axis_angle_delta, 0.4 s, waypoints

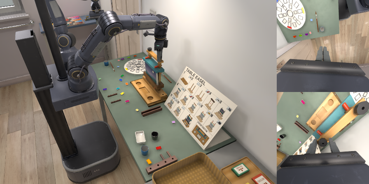R 543 -278 294, 0 1 -100, 65 76 1, 41. L 338 333 328, 1 0 -100, -96 26 -1, 2. Base. Camera -22 -1257 911, 31 73 -62, 91 -41 -4

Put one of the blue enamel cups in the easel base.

right position: 0.0 0.0 0.4; rotation: 0.05 0.26 -0.96 0.3; gripper: 4.3
left position: 0.0 -0.1 -0.3; rotation: -0.87 0.31 0.39 0.8; gripper: 0.6
base: 0.0 0.0 0.0
